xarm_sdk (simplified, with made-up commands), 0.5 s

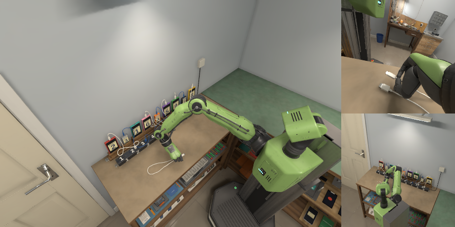R 413 -351 33, -30 4 -95, -4 100 5, 0, tips 17 37 106, 19 51 108, 6 44 67, -10 41 60. Base. Camera 690 167 1041, -28 -64 -72, -91 42 -3
arm.set_servo_cartesian([413.5, -351.1, 33.0, 176.9, -17.1, -176.8])
arm.set_gripper_position(0)
arm.move_thumb(17.3, 37.2, 106.5)
arm.move_index(19.1, 51.4, 108.3)
arm.move_middle(6.4, 44.3, 66.9)
arm.move_ring(-9.9, 41.0, 60.1)
base.move(0.0, 0.0, 0.0)

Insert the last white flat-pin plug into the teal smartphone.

arm.set_servo_cartesian([435.2, -375.8, 59.6, 174.5, -8.8, -183.4])
arm.set_gripper_position(3)
arm.move_thumb(19.3, 52.7, 97.1)
arm.move_index(22.1, 36.9, 97.8)
arm.move_middle(6.4, 44.4, 66.3)
arm.move_ring(-9.9, 41.8, 58.5)
